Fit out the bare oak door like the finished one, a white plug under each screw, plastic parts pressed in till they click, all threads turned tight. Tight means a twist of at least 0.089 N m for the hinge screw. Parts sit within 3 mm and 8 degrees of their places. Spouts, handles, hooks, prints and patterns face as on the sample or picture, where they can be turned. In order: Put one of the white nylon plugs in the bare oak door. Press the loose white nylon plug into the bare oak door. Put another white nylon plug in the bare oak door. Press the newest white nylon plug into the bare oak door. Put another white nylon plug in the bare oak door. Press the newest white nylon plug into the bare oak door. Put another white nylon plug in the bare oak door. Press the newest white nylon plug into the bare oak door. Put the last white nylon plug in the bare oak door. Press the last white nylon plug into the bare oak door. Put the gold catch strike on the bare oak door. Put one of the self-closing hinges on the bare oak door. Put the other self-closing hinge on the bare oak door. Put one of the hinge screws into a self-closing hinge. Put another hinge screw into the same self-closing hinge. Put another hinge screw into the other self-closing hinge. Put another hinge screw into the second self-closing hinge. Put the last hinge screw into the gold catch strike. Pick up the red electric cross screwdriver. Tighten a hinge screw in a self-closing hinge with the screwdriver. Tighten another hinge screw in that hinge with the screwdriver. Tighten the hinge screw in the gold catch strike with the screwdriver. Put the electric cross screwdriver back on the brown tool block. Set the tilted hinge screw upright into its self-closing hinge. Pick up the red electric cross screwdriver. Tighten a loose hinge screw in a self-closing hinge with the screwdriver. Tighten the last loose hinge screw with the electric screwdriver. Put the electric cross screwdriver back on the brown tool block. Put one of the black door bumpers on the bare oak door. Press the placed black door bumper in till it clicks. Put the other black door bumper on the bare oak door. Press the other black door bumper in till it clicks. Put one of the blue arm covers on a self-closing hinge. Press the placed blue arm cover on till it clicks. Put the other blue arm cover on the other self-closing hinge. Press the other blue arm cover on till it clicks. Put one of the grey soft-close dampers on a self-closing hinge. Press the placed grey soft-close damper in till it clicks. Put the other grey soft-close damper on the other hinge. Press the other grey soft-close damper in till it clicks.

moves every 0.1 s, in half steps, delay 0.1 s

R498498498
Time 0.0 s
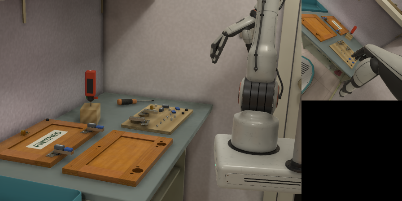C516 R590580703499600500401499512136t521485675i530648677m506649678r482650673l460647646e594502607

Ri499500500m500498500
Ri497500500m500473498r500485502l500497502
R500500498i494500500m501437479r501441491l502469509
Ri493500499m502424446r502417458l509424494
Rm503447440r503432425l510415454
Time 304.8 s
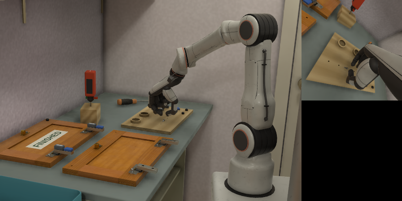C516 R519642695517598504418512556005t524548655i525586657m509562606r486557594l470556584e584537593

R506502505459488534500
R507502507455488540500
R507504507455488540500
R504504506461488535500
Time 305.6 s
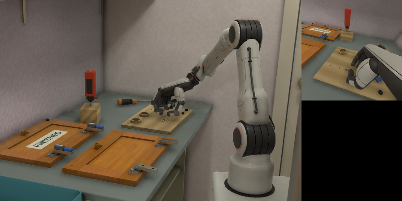C516 R518642696479589460409497541005t524548655i525586657m509562606r486557594l470556584e581544622

R500504496498500500500
hold
R500500498
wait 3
R500498496
hold
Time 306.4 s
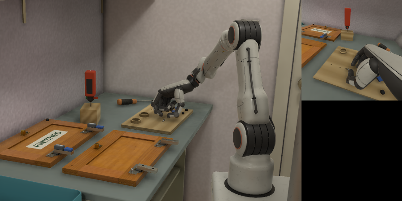C516 R518644696478588458409496540005t524548655i525586657m509562606r486557594l470556584e581545623

hold
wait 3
R500500496502502500500
R499502494506502497500
R499502490512504495500
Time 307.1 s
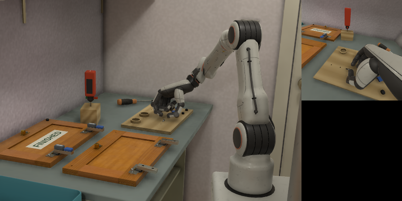C516 R518644695478588459409496541005t524548655i525586657m509562606r486557594l470556584e581544623

R497504490513506493500
R497504488513506493500
R499504490512506495500
R501506494508504497500
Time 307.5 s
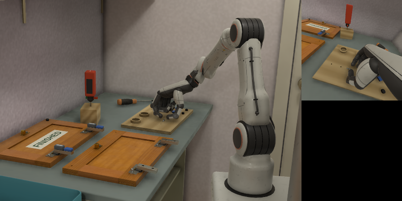C516 R518646694481592467410497544005t524548655i525586657m509562606r486557594l470556584e581542616

R500510498
R500508498
R500504498
Ri501500500m499500500
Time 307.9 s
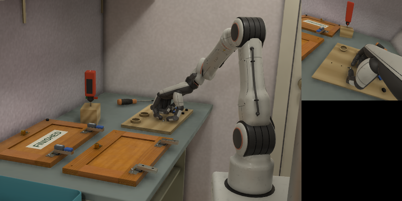C516 R518648694481594470411496545005t524548655i525586657m509562606r486557594l470556584e582541614

Rt500499500
Rt500503500i501497500
Rt500505500i500495500m501500500
Ri500495500
Rt500504500i500494500
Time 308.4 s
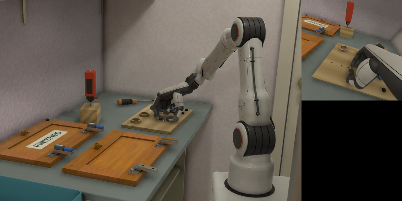C516 R518648694481594470411496545003t525549655i526585657m508562606r486557594l470556584e582541614

Ri500494500
Rt499503500i500494500
Rt500499500i500499499
Rt500501499i501498498m499500499r500500499l500500499
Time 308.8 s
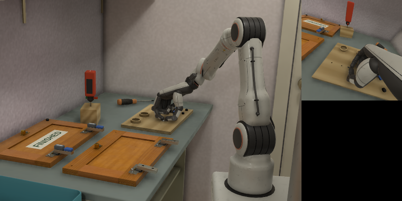C516 R518648694481594470411496545000t525554655i526577658m509562605r486557594l470556584e582541614

Rm500500496r500501496l500500497
Rt500502499i500497499m500499495r500500496l501500496
Rm500500495r500500496l501501496
Rm500500496r500501497
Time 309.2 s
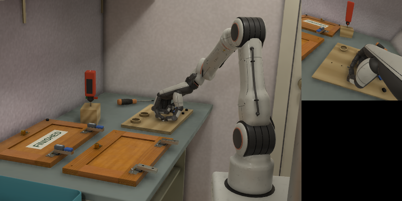C516 R518648694481594470411496545000t525553654i527576656m509562602r486557590l470556582e582541614

Rm500500497r499501497l500501498
Rm500500498
R500496498
R500494498
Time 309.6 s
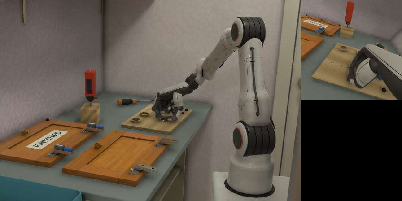C516 R518648694481594470411496545000t524553655i526576656m509562597r486558587l470557578e582541614

R500488500
R500484500
R500482498
R500482498
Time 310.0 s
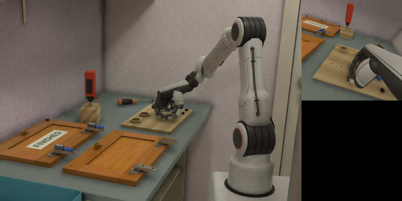C516 R518646694481594471411496545000t524553655i526576656m509562597r486558587l469557578e582541613

R500476498502500498500
R500474498504500498500
R498480498507500493500
R498492498509502489500
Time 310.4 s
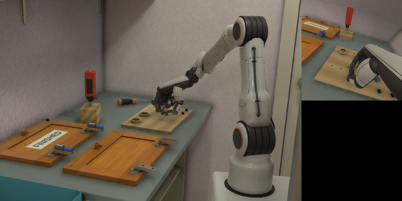C516 R518641694483595472411497545000t524553655i526576656m509562597r486558587l469557578e582540610

R498496496515504487500
R498496496521504484500
R497496494524506480500
R497498494526508476500
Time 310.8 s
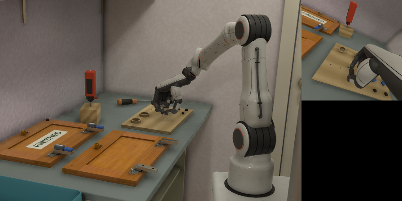C516 R518640694493599484412501548000t524553655i526576656m509562597r486558587l469557578e583538604

R497498494528506476500
R498498496528506478500
R498498496528506478500
R497500494528506478500
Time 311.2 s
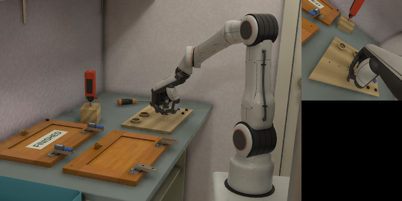C516 R519641694510599504416506553000t524553655i526576656m509562597r486558587l469557578e585537593

R496500494528506480500
R496500496527506482500
R498500496523504484500
R500500496519502486500
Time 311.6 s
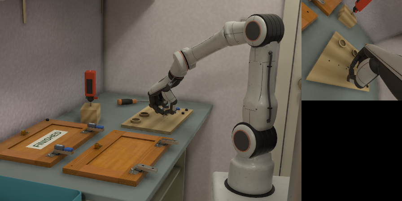C516 R519641694523595520419507558000t524553655i526576656m509562597r486558587l469557578e587537588

R500500498515502489500
R500502498515504489500
R498502498517504489500
R498504496521504486500
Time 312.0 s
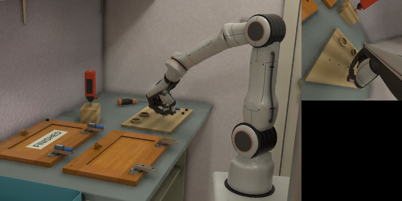C516 R519641695533589533421506561000t524553655i526576656m509562597r486558587l469557578e588537586

R500504498523504484500
R500502498527504484500
R498502498529504482500
R496502498527504484500
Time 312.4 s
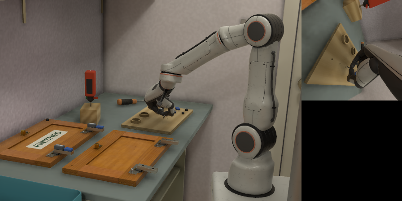C516 R520641695542579544424504565000t524553655i526576656m509562597r486558587l469557578e587537587

R498504500523504486500
R500502500517502489500
R500502500511500493500
R500504500508500495500
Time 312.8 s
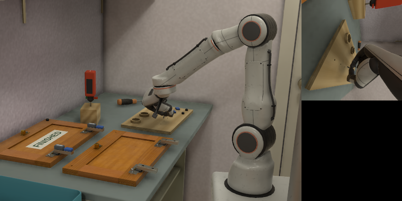C516 R519640696551565556426500567000t524553655i526576656m509562597r486558587l469557578e583537590

R500506500
R502504500
hold
hold
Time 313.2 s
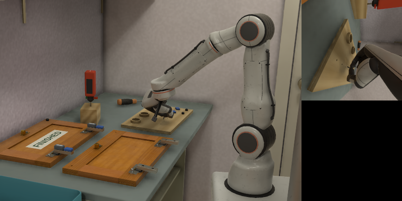C516 R520641696552563558426500567000t524553655i526576656m509562597r486558587l469557578e581537591

hold
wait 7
R498502500501500484500
R496504502501500468500
R494506503501500462500
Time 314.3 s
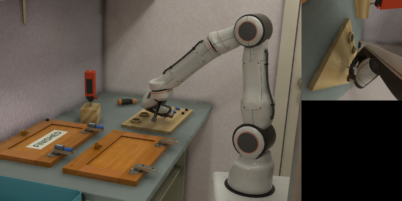C516 R520642696557559558426505567000t524553655i526576656m509562597r486558587l469557578e580537592

R494504501501500466500
R496504500500500480500
hold
R502500500
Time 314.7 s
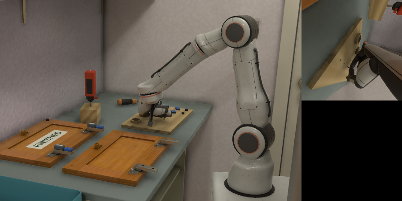C516 R519642697567546558428520567000t524553655i526576656m509562597r486558587l469557578e571539597

hold
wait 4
R502502498
R502504498
R500504500
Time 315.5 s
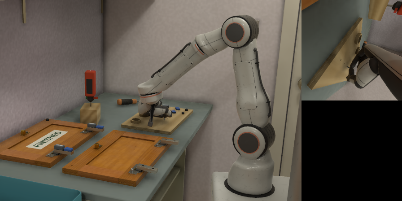C516 R519642696567546558428519567000t524553655i526576656m509562597r486558587l469557578e571539597

R500504500
hold
hold
hold
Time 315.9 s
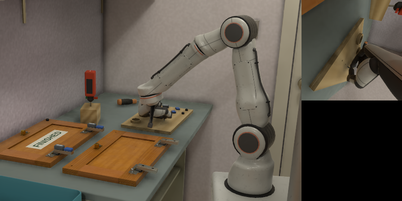C516 R519643696567546558428520567000t524553655i526576656m509562597r486558587l469557578e570539597

R500502500
hold
R502504498
R502504498
hold
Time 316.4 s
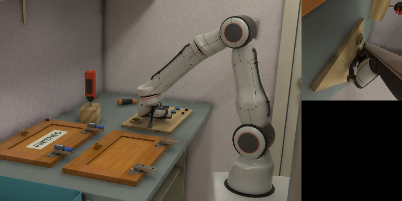C516 R519644696567546558428519567000t524553655i526576656m509562597r486558587l469557578e570539598

hold
hold
Rt500501500i500499500
Rt499500500i500499500
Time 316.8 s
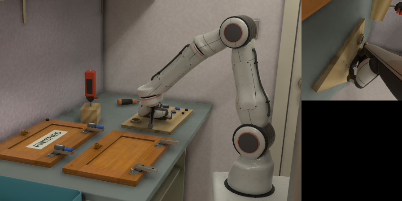C516 R519644696567546558428519567000t524553655i526576656m509562597r486558587l469557578e570539598

Rt500499500i500501500
Rt500498500i500502500
Rt501497500i500503500
Rt500495500i499508500m500500503r500500502l500499502
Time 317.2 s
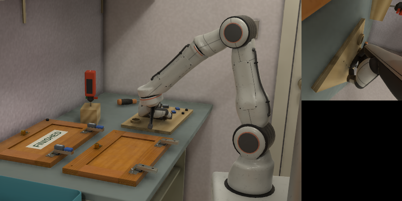C516 R519644696567546558428519567000t524552655i526576657m509562597r486558587l469557578e570539598

Rt500497500r500500503l501498503
Rt500499500m500500503r500499504l501498504
Rm500500503r500500503l501500502
Rm499500503r500500503l500500502
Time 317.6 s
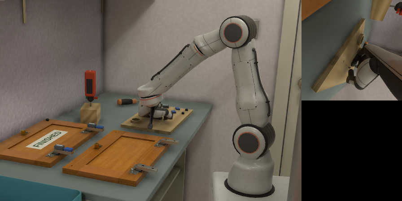C516 R519644696567546558428519567004t524548655i526584657m509562600r486557590l470555581e570539598

Rm499500503r500500503l500500502
Rm500500503
hold
hold
R500492500
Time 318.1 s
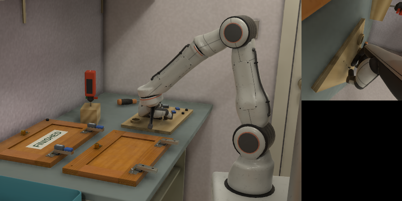C516 R519644696567546558428519567003t524549655i526585657m509562604r486557594l469555584e570539598

R500484500
R502484500500502502500
R504488500499504506500
R504490500498510518500
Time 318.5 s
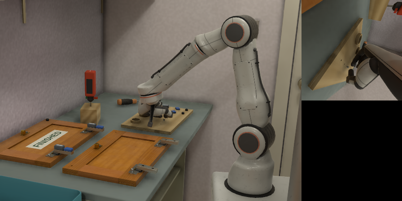C516 R519642696567547558429519567004t524549655i526585657m509562605r486557594l469555584e571539597

R506490499495516531500
R510492501492524543500
R512492503490532549500
R512492503488536549500
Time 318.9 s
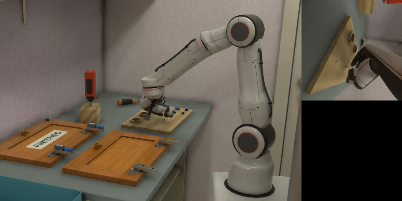C516 R520641696562562548434507575004t524549655i526585657m509562605r486557594l469555584e576538595

R512492503486538547500
R512492503485540541500
R512494503483540538500
R510494501484534529500
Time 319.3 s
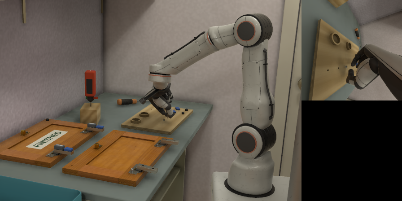C516 R522641695546585525458497591004t524549655i526585657m509562605r486557594l469555584e580537593

R508498501488526521500
R504506502493516513500
R502514500
R502510500500502500500
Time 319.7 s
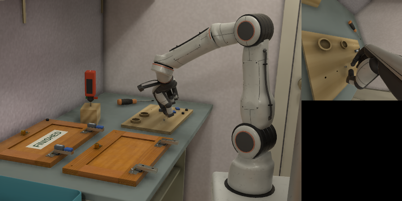C516 R523642695534594509476500597004t524549655i526585657m509562605r486557594l469555584e581537594

hold
hold
hold
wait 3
R492502499
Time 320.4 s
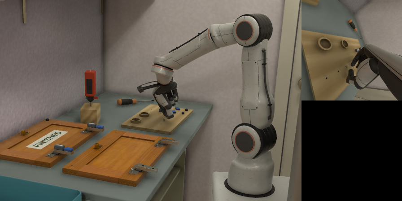C516 R523643695534594508478500598004t524549655i526585657m509562605r486557594l469555584e580537594

R482506498
R482512498
R488514499
R494510499
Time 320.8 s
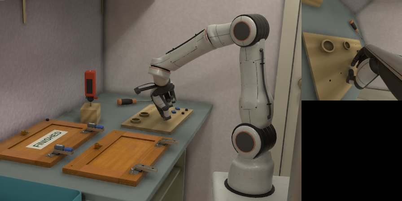C516 R520645694534594507478500598004t524549655i526585657m509562605r486557594l469555584e578538596

hold
hold
hold
Rt500505500i500495500
hold
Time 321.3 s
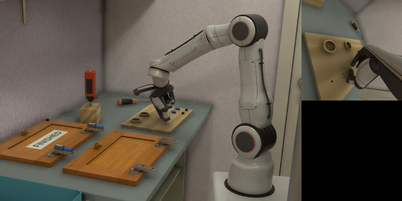C516 R519646694534594508478500598003t524549655i526585657m509562605r486557594l469555584e577538596

Rt500505500i501495500
Rt500504500i501495500
Ri501495500
Rt500504500i500495500
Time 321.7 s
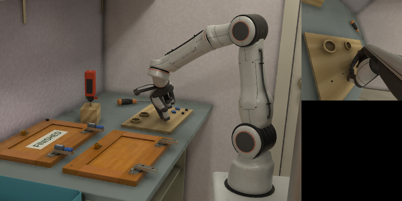C516 R519646694534594508478500598000t524555655i526578657m509562605r486557594l469555584e577538596

Rt500501498i500498498r500500499
Rm500500496r500501496l501501497
Rr500500496l501501496
Rt501503498i500498499m500500495r500500496
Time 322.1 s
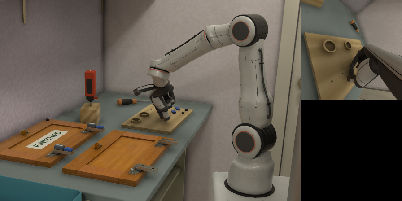C516 R519646694534594508478500598000t524554655i526577656m509562603r486558591l470556582e577538596

Rt501503499m500500496r500501496l500501497
hold
R502496500
R502492500
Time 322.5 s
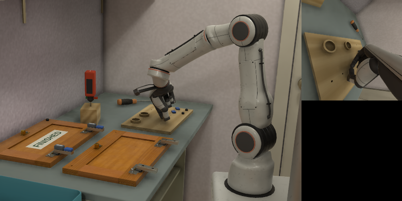C516 R519646694534594508478500598000t524554655i526577657m509562598r486558587l469557579e577538596

R500486500
R500482500
R500480498
R499480494
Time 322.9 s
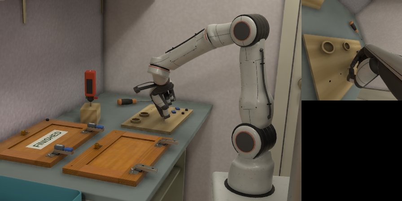C516 R519643694534594508478500598000t525554655i526577657m509562598r486558587l469557579e578538596

R499480488
R496484476500504500500
R492490458500506500500
R487496439500508500500
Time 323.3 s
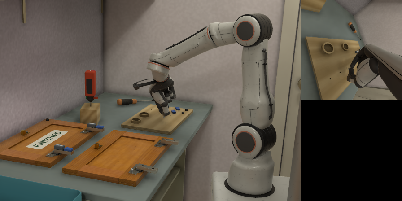C516 R519640691533594507480500598000t525554655i526577657m509562598r486558587l469557579e580537593

R483500421498510500500
R480500407498512500500
R479500397498514500500
R477500396498516500500
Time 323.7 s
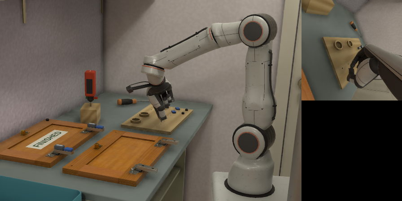C516 R515640673533594505487499599000t525554655i526577657m509562598r486558587l469557579e583537590

R477502392496516500500
R477502392496514500500
R477500394496514500500
R477500394496516500500
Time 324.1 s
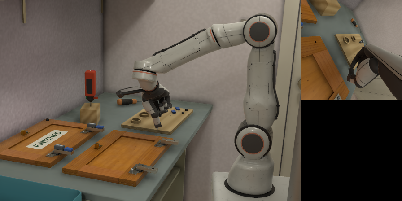C516 R510640650533595502498498600000t525554655i526577657m509562598r486558587l469557579e585537588

R477500394496516498500
R477500394496514498500
R477500394496514498500
R477502394496516498500
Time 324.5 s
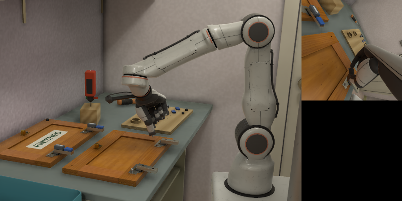C516 R505640627532595499509498600000t525554655i526577657m509562598r486558587l469557579e581537587

R477502394494516499500
R477502392494516499500
R477500392496514498500
R477500394496514498500
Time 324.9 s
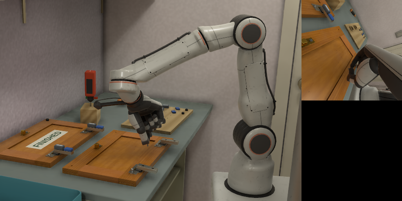C516 R501640603533594495520499598000t525554655i526577657m509562598r486558587l469557579e573538585

R479500395496516498500
R480500401496514500500
R481500415496512500500
R484500433496510498500
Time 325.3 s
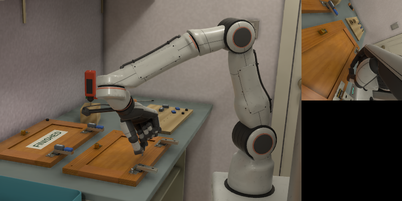C516 R496640581532594492529499596000t525554655i526577657m509562598r486558587l469557579e563540580

R490500451496508498500
R493502468
R497506484
R499506494498502500500
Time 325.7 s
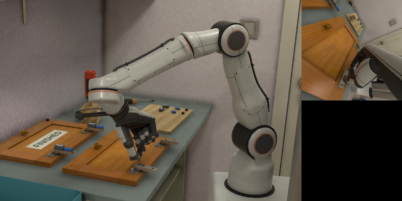C516 R494640572533594489534499594000t525554655i526577657m509562598r486558587l469557579e558542577

hold
hold
hold
hold
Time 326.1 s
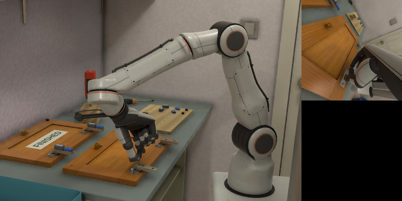C516 R494641571533594488534500594000t525554655i526577657m509562598r486558587l469557579e557543576

hold
R502500504
hold
hold
hold
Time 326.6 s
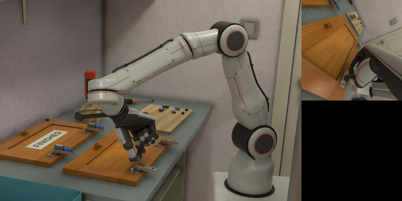C516 R494641571533594488534500594000t525554655i526577657m509562598r486558587l469557579e557543577

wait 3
R500498496
R499498492
R501500490
R501500492
R502502496t499502499m500500499l501500499
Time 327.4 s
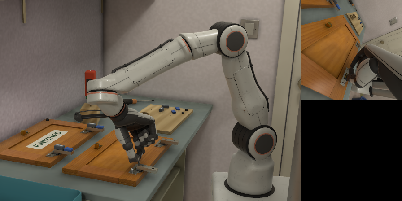C516 R494641570533594488534500594000t525554655i526577657m509562598r486558587l469557579e557543576

hold
hold
hold
hold
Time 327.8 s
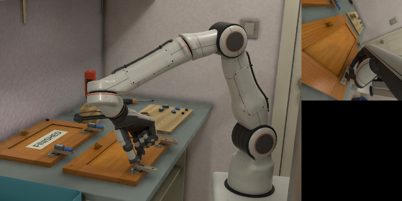C516 R494642569533594488534500594000t524554655i526577657m510562597r486558586l470557578e556543576

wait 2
R500500502
R500502502
R500504502
R502504502
